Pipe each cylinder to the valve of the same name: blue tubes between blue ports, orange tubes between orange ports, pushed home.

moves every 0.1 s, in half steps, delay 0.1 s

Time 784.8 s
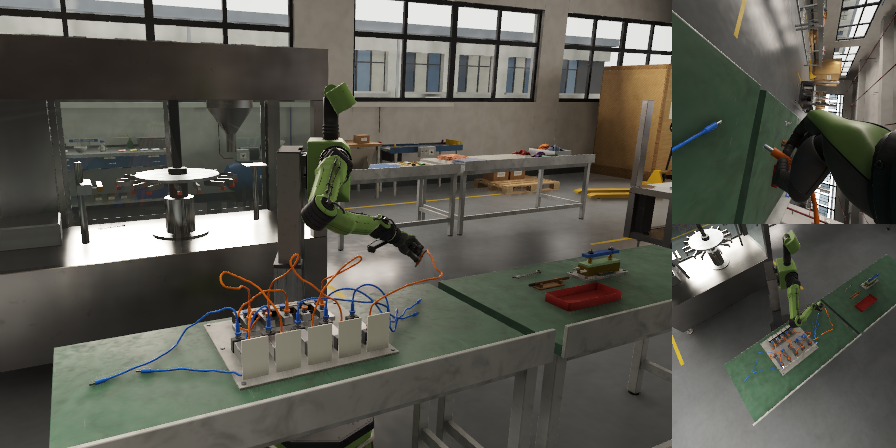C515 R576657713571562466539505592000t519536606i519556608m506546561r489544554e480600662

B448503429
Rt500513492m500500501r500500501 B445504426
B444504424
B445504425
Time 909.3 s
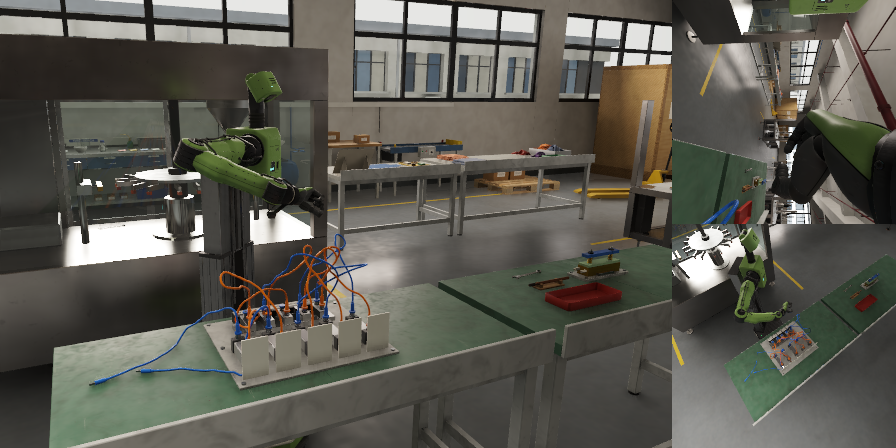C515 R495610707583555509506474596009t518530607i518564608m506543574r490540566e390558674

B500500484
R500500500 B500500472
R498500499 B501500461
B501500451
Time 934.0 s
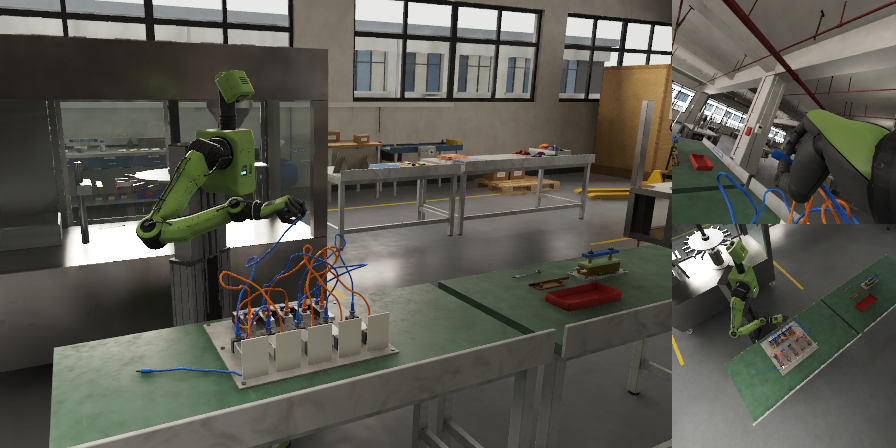C515 R477613684582557501556420477000t519536606i519556608m506545562r490544555e352624682

R470556533470494504500
R472560523472498505500
R471564516473502507500
R472566509474506510500
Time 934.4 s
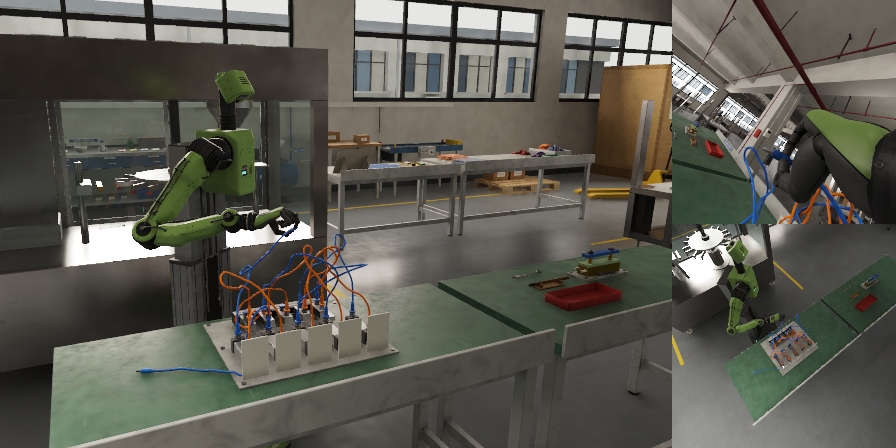C515 R471626690580559490559419496000t519536606i519556608m506545562r490544555e344628695

R473566506474508510500t503523484i506477481
R475566502471510511500t503526481i506475478
R477564498469510515500
R478562495469508517500
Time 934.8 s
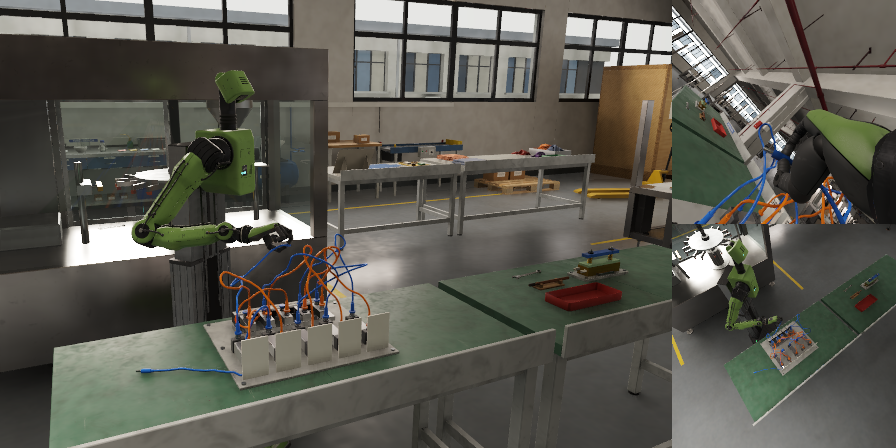C515 R465641690574561472565425509000t519536606i519556608m506545562r490544555e340631710

R481558494467506516500
R484552491466506513500
R487546490466506513500t503524483i506476480
R492538488465504515500t502521486i505479483
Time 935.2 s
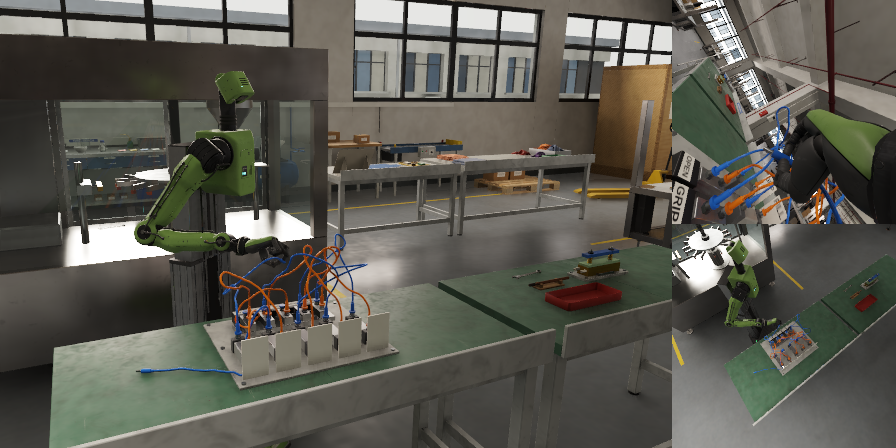C515 R461652688566560455573435521000t519536606i519556608m506545562r490544555e340633718

R496536485465502515500t502517490i504482487m500500499r500500499
R499530482466500513500t501514492i503485489
R501528483466500513500t501511494i503487491
R502526481465500515500m500500501r500500501
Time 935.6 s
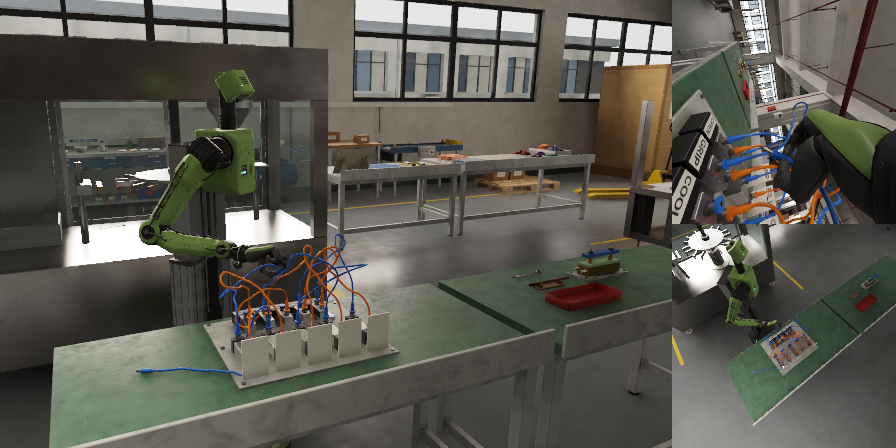C515 R459659684559552439580451535000t519536606i519556608m506545561r490544555e341634723

R504524482465498515500
R506522481465498515500
R507524479467498516500
R507524479467498516500
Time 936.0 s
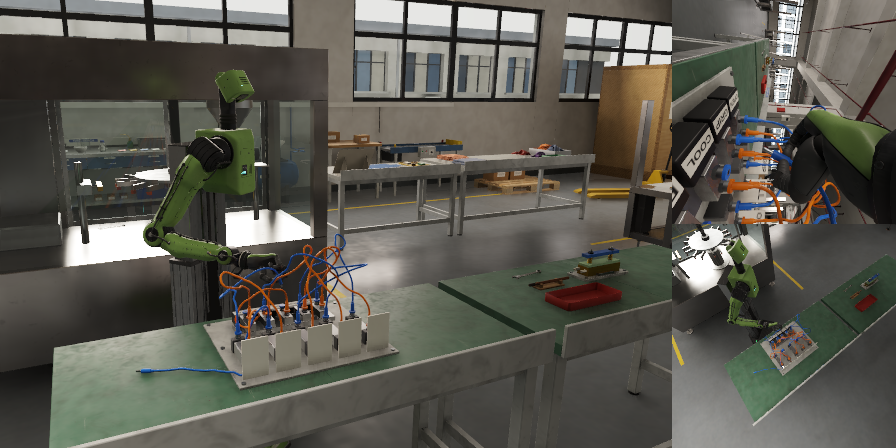C515 R460665679554538425584473547000t519535606i519555608m506545562r490544555e346637724

R509522480467498514500
R508522482470498513500
R509518484475498513500
R508514488480498511500
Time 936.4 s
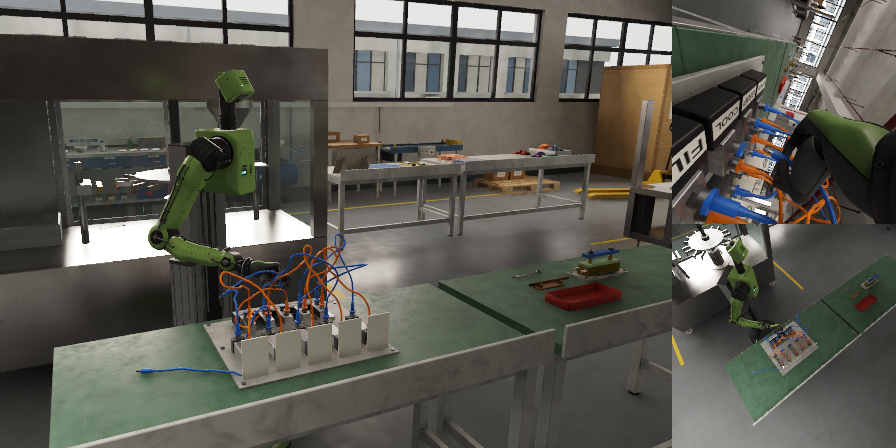C515 R461669675552527419585492552000t519535606i519555608m506545562r490544555e349639725

R503510493486498507500
R502506496494500504500
hold
hold
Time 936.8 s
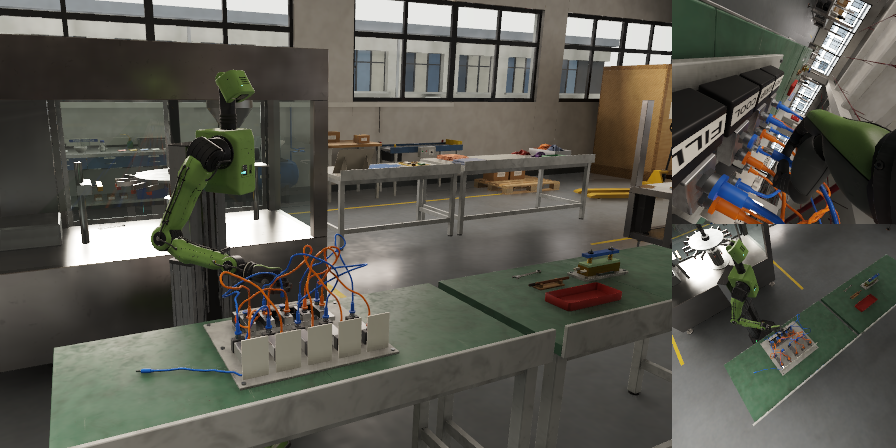C515 R462671673551520416585503552000t519535606i519555608m506545562r490544555e351640725

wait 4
R500498500
hold
hold
hold
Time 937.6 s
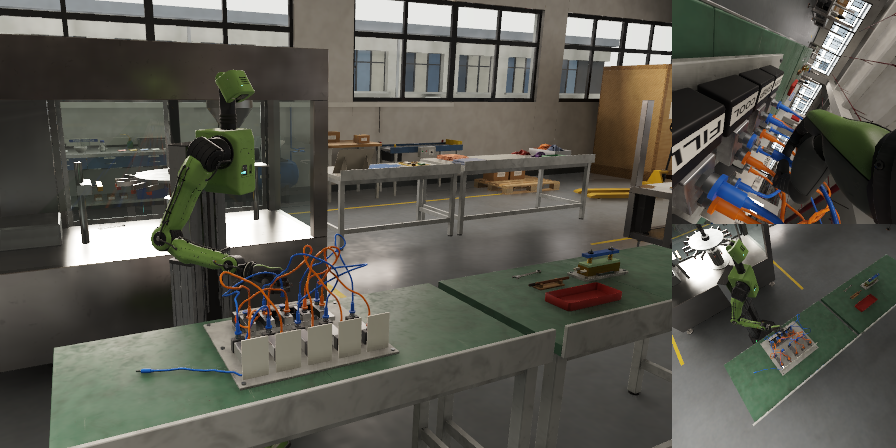C515 R462671673551521416585502552000t519535606i519555608m506545562r490544555e351640725

R499502502499500502500
R499506502500502504500
R501508503501502507500
R501508503501502507500
R501510503502502505500
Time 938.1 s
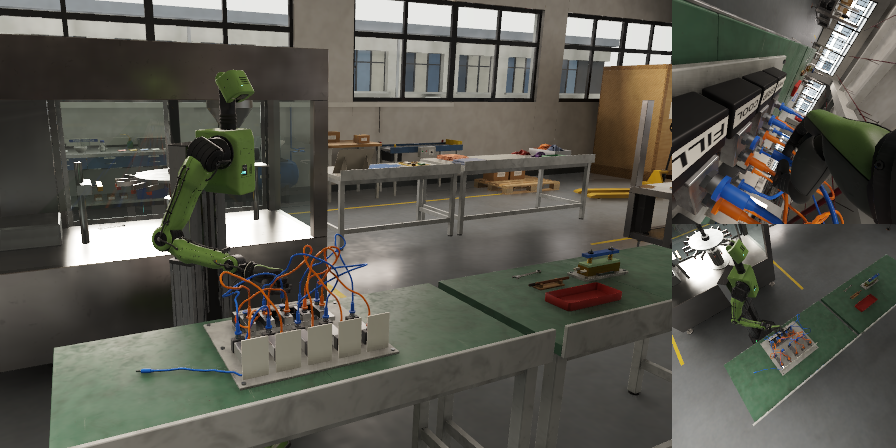C515 R462673673549523416586506551000t519535606i519555608m506545562r490544555e352641726

R499512502
R500512500
R500512500
R500510500500500500500
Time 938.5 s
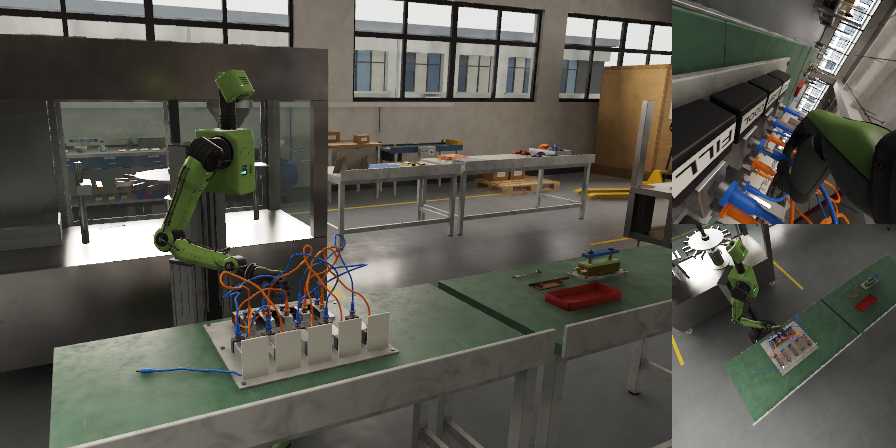C515 R462675673548524416586506551000t519535606i519555608m506545562r490544555e353641727

R500510500
R500512500t500515492i503485489
R498514499t500514493i503486490
R498516499t501517490i504483487
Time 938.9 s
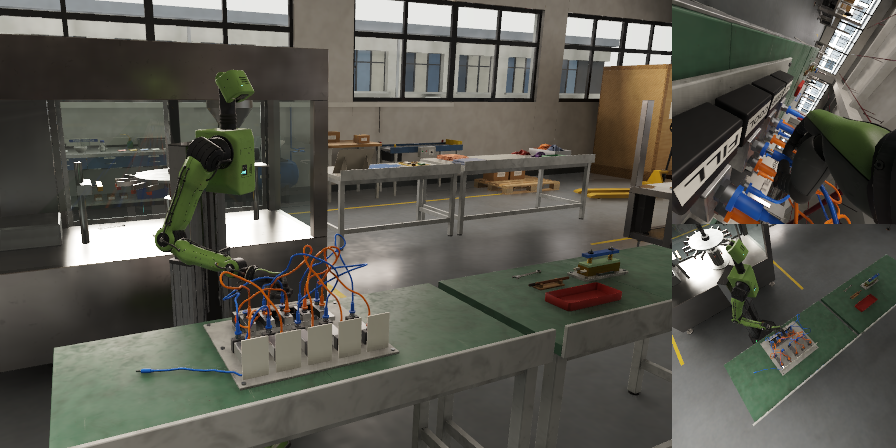C515 R462676673548524415586506550000t518535606i519556608m506545562r490544555e354641727

Rt502520488i504480484
R496512498501500503500t504523486i505478482
Rt504525483i506476479
Rt504526481i506475477
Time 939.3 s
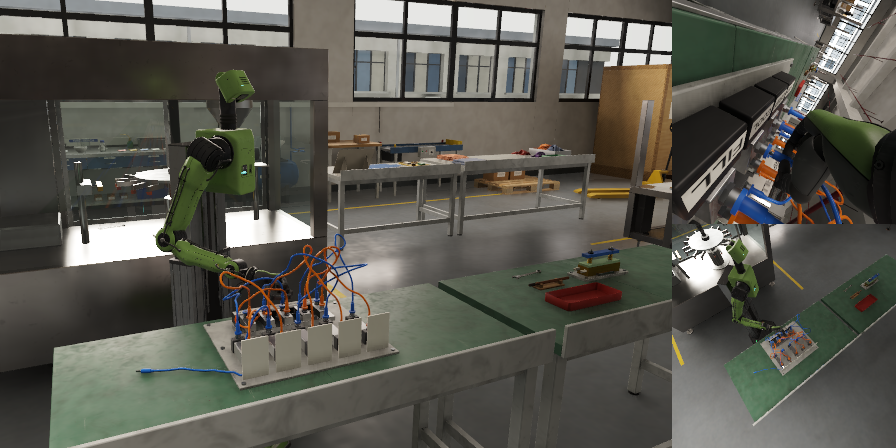C515 R462678673548524415586506550000t517536605i519556608m506545562r490544555e354642728

hold
Rt505526482
hold
R497510497
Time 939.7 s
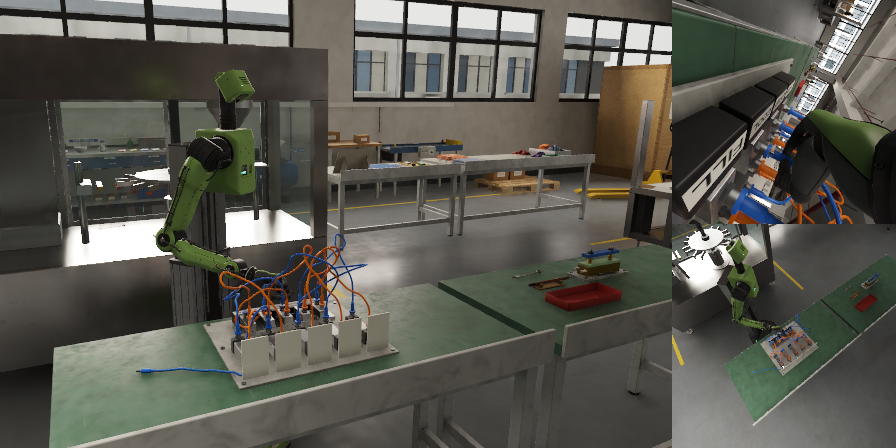C515 R462678673548524415586506550000t517536605i519556608m506545562r490544555e354642727

R495514496
R493518497
R491522496
R491526496
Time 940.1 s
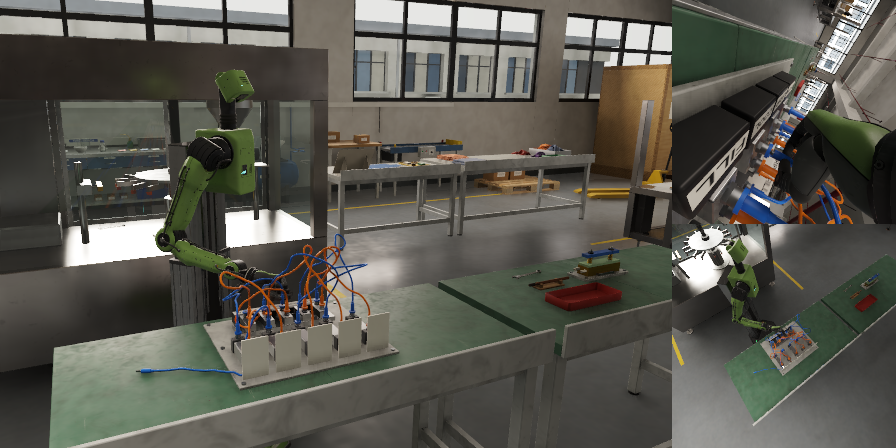C515 R462678673548523415586505550000t517537605i519556608m506545562r490544555e354642727

R491526496
R491526496t505525481i507474479
hold
hold
hold
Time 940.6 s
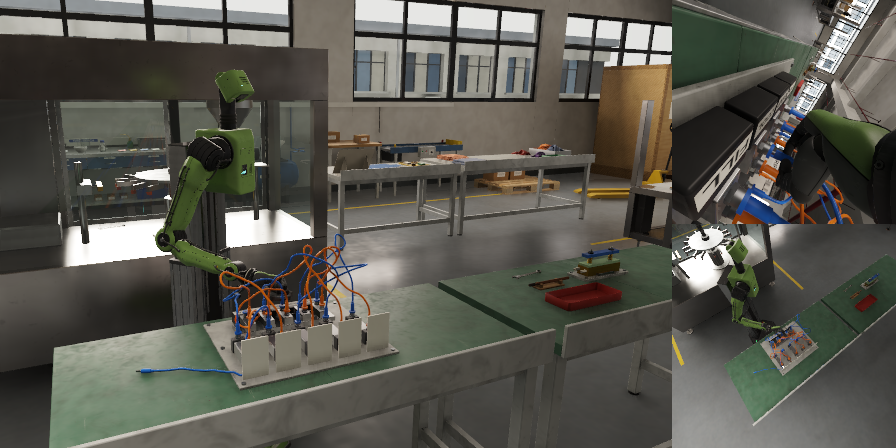C515 R462679673548523415586505550000t516538605i518557608m506545562r490544555e354642727

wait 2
R489528495
R487534494
R487536494
R487538494
R487538494
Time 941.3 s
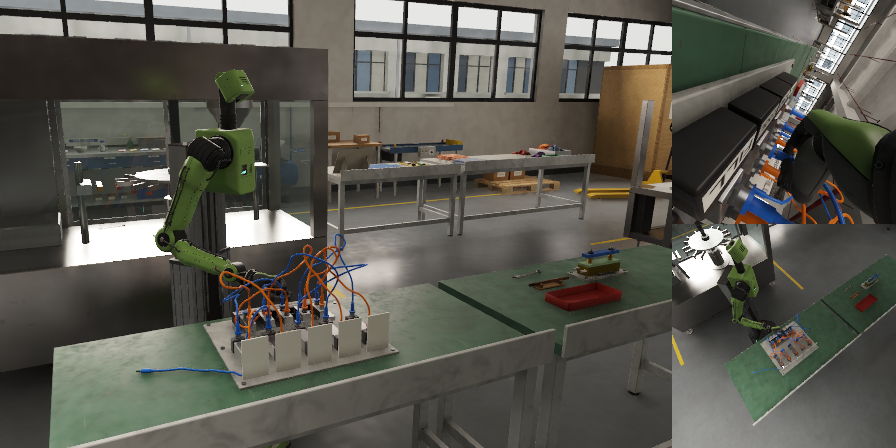C515 R461680673548523415586504550000t515538605i518558608m506545562r490544555e354642727

hold
hold
R486530496
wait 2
R491520496503500503500
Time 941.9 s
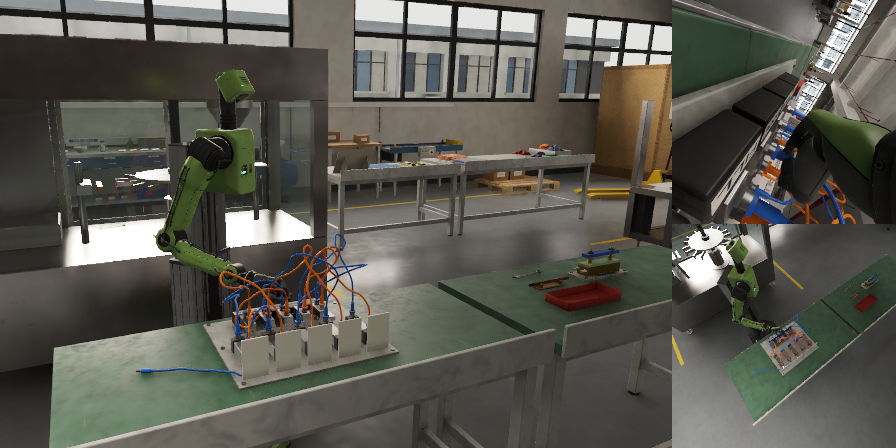C515 R462680673548523415586504550000t514539604i518558608m506545562r490544555e355642727

R493512497504500502500
R495506498
R498502499501500503500
R498500499
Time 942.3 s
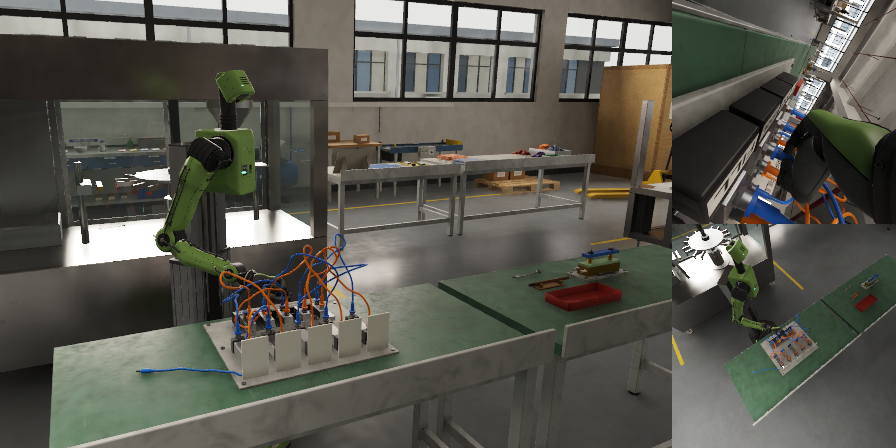C515 R462680673548525416587503550000t516538605i518558608m506545562r490544555e354642727

R496500498
hold
hold
hold
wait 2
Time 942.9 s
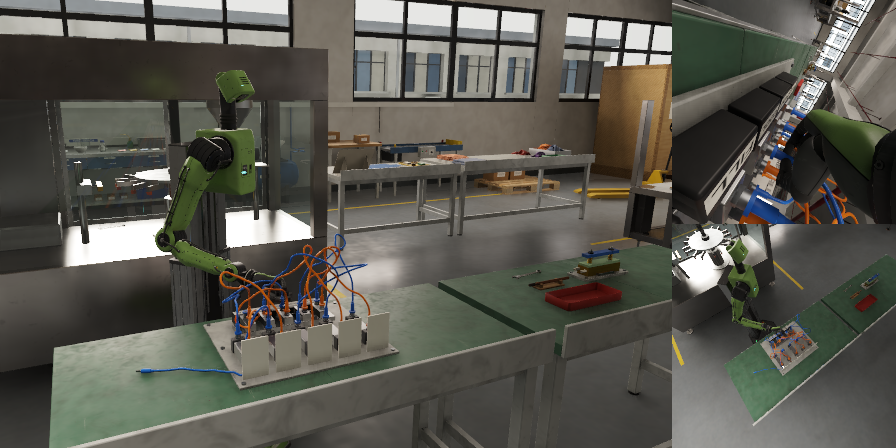C515 R462680673548525416587503550000t516538605i518558608m506545562r490544555e354642727

R500500500 B500500500
hold
R498500499
hold
Rt503516490i504482489
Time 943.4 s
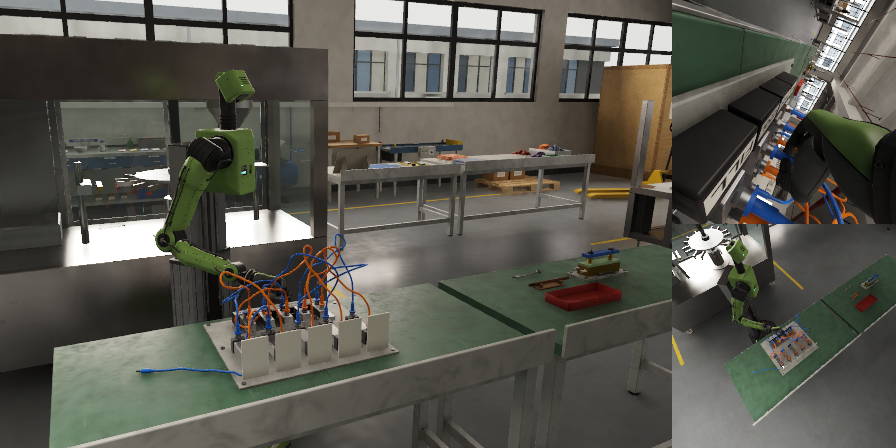C515 R462680673548525416587503550000t517538605i518558608m506545562r490544555e354642727

Rt501503499i501496499
Rt500499500i500501500
Rt500498500i500502500
Rt500497500i499503499
Rt500494500i499505499m500499502r500499502
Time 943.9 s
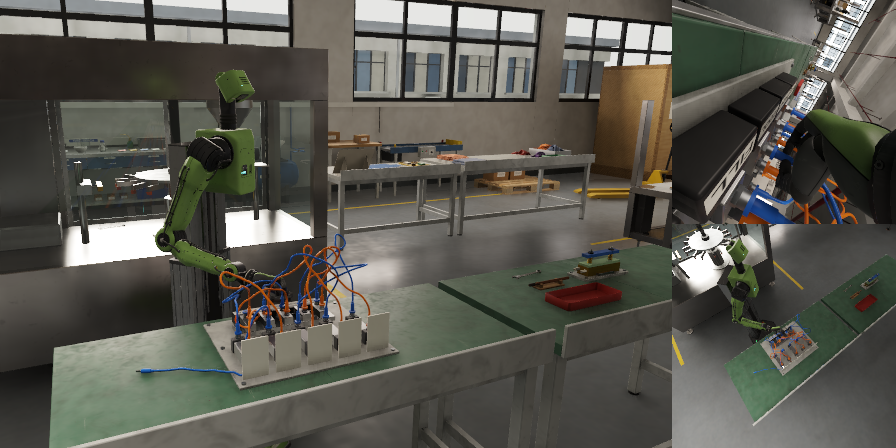C515 R461680673548525416587503550001t516536605i518560609m506545562r490544555e354642727

Rt501493502i499506499m500499506r500498505
Rt501495501i499504500r500497506
Ri500501500m500500506r500498507
Ri500499500m500500506r500499505
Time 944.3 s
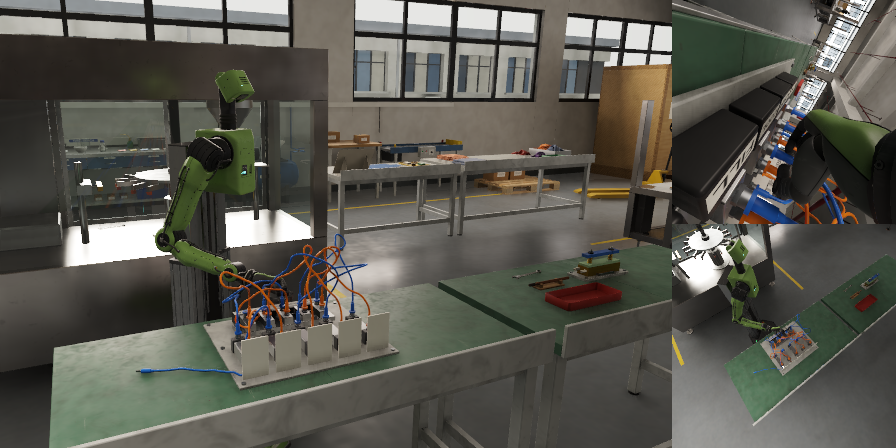C515 R461680673548525416587503550010t517529606i517566608m506544567r490541560e354642727

R498498505r500500504
R491490516m500500503r500500502
R483478528500498500500
R479462532497496497500
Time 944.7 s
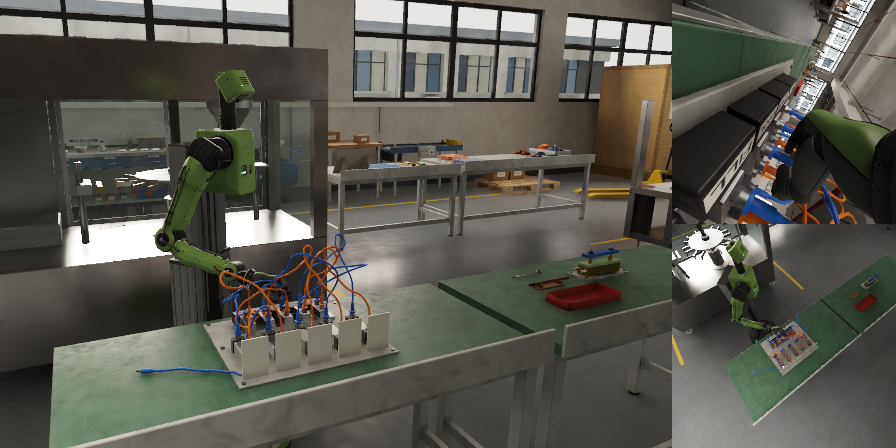C515 R460678675548525416586503550011t517529606i517565608m506544573r490540566e351640729

R482448529495496491500
R485442524494494489500
R488440517494492489500
R492446512493492490500
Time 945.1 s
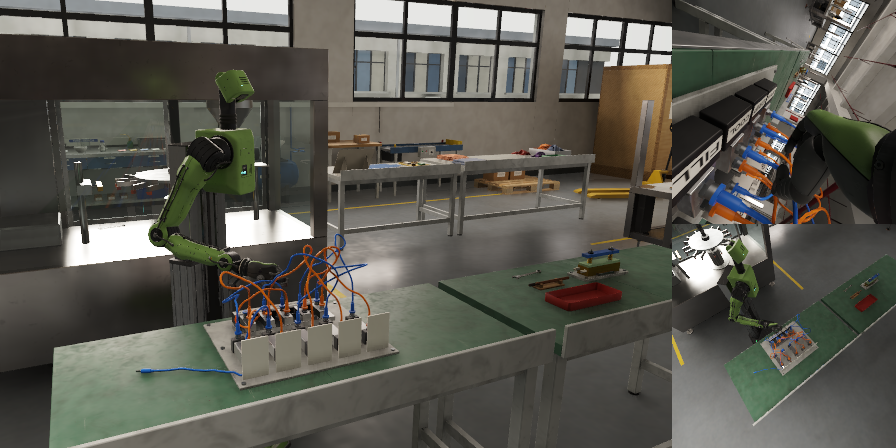C515 R457668681552520417585501553010t517529606i517565608m506544574r490540566e346637732

R496454509492494492500
R498466505492494494500
R498478504
R499490502498498499500
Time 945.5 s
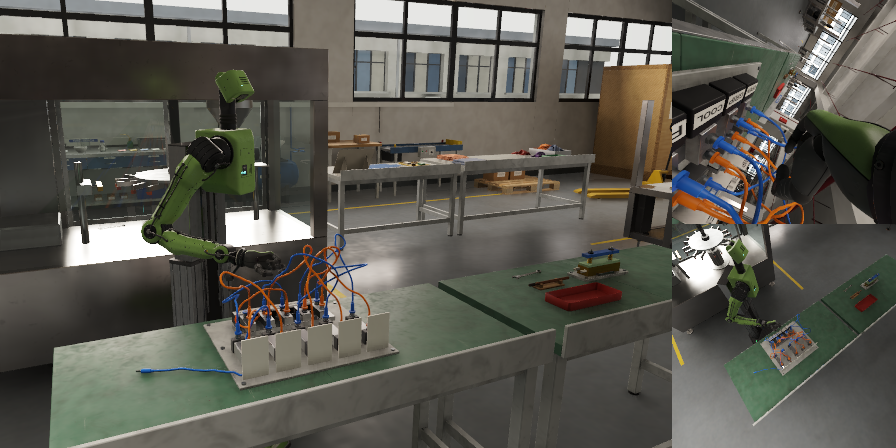C515 R456658683557512419582499558011t517529606i517565608m506544574r490540566e341634729

hold
hold
hold
hold
R505476498498496495500t500501500i500499500
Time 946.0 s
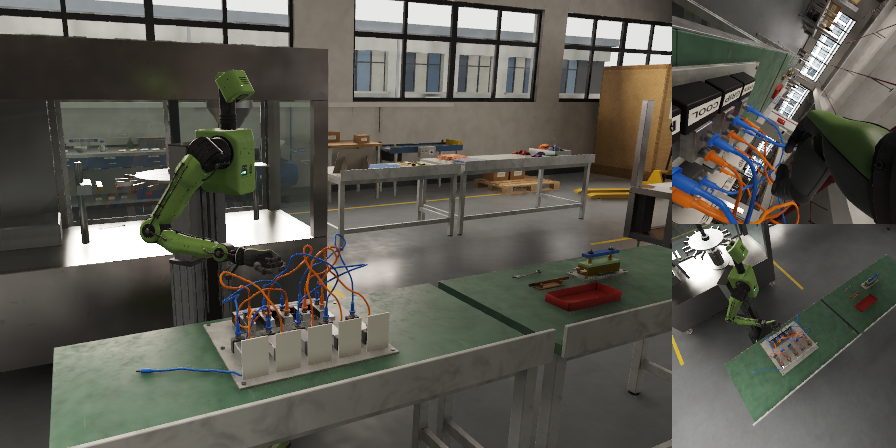C515 R456657683558512419581499558011t517529606i517565608m506544574r490540566e340634729

R511450496495490491500t501505498i501495498m500500499r500500499
R517426497494484489500t500502499i500498499m500499500r500499500
R522412499490480487500t500499501i500500501m500500501r500500501
R525406502488478488500r500500501
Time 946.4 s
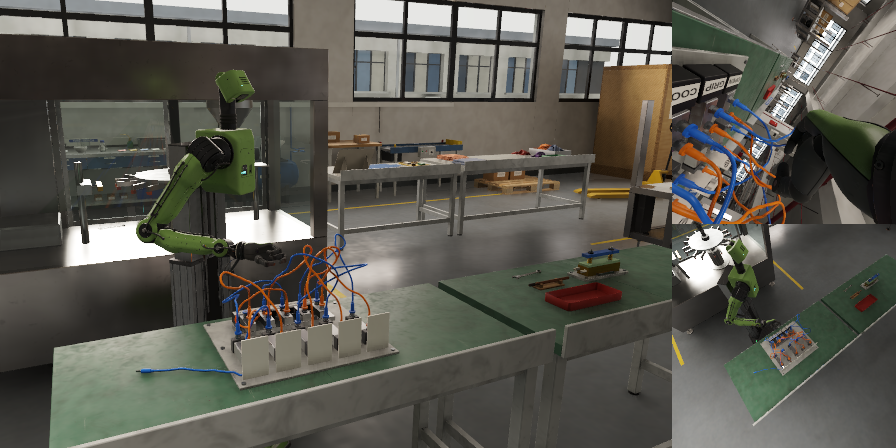C515 R458647683564506424577496564006t518532605i518562607m506544573r490540565e339632721

R529404504487476490500i500501501
R534406502485476493500
R537408495483476499500
R540418479480484506500
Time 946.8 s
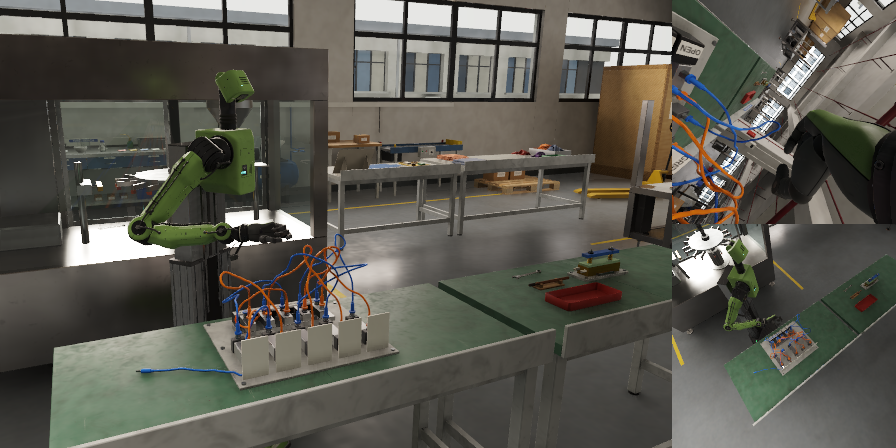C515 R466623683578493438562499578009t517530607i518564608m506544574r490540566e341623692

R540428459477492512500
R535442437478504519500
R527454420479516521500
R516466411483524519500
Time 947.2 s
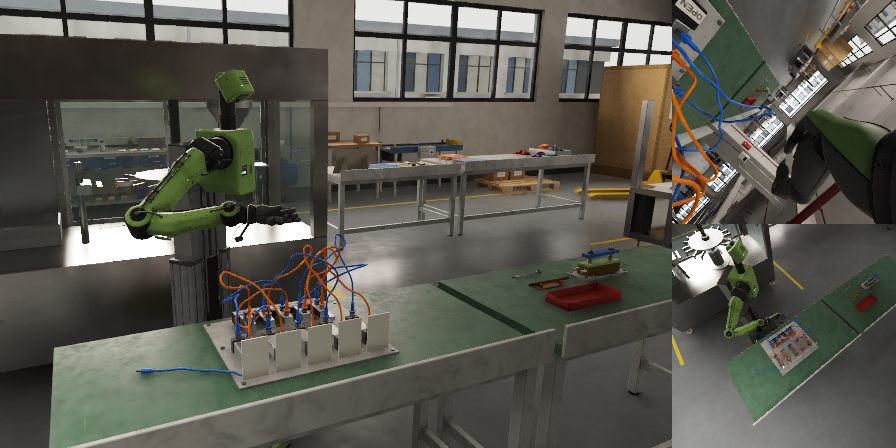C515 R473609675582492443558516580009t517530607i518564608m506544574r490540566e349610671

R505476406487528518500
R497484404490530517500
R490490404493532515500
R483496405496534514500
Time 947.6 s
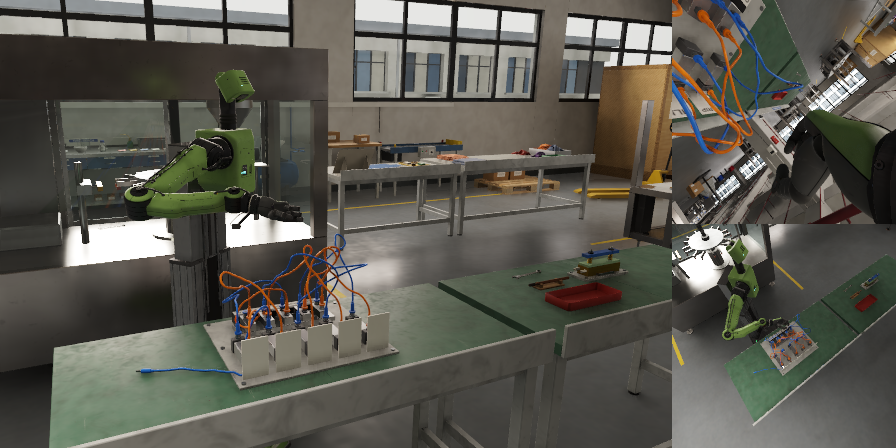C515 R475603654570497428568533565009t517530607i518564608m506544574r490540566e354592658

R477498404497536512500
R472500406498536510500
R467500407498534510500
R465502408499534506500
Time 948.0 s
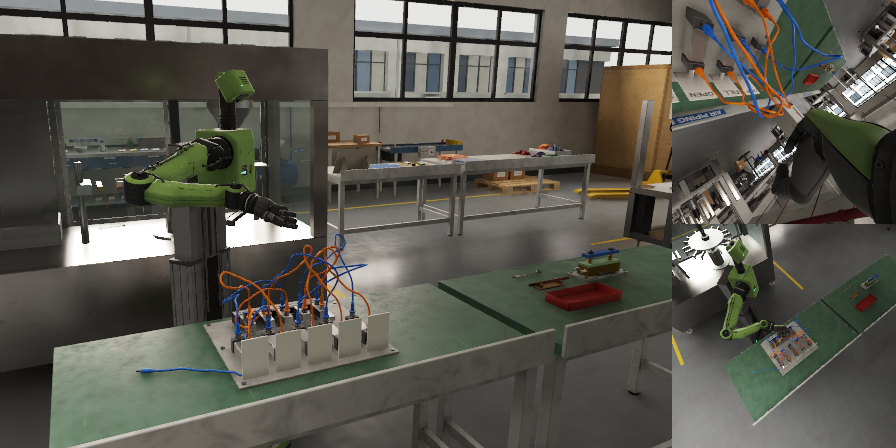C515 R468603629546501411580542542009t517530607i518564608m506544574r490540566e356577653

R462502409500534504500
R458502411501534503500
R454502412500534500500
R451504414501534498500
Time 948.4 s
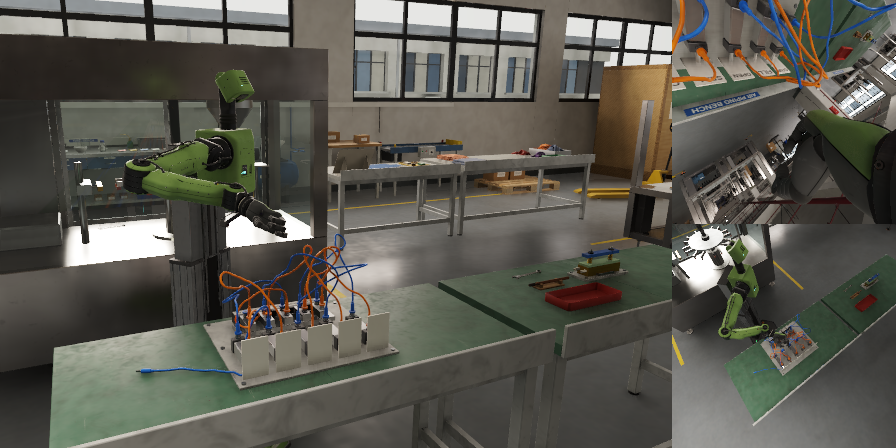C515 R460603611525502403586545523009t517530607i518564608m506544574r490540566e357571652

R448506415502534495500
R446510419505532494500
R443512422506532492500
R439518427507532490500
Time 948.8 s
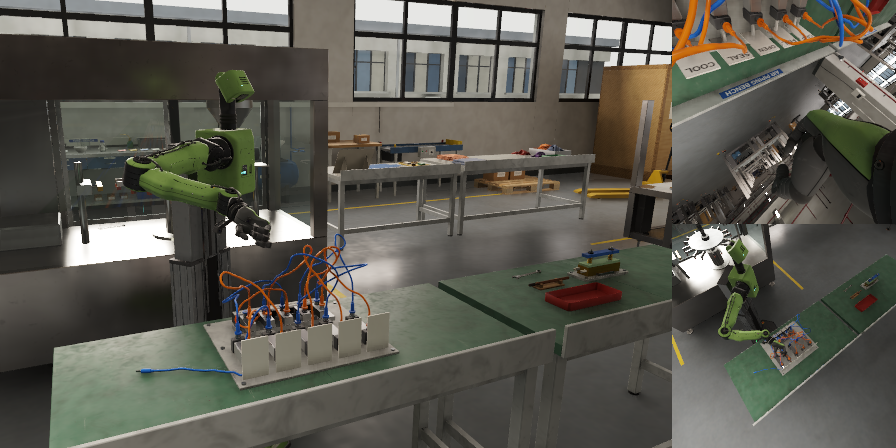C515 R446605590497504400591541499009t517530607i518564608m506544574r490540566e358567651

R434526431508532488500
R431534439509532484500
R429542449510530483500e494516504
R430550460513528482500e497506501
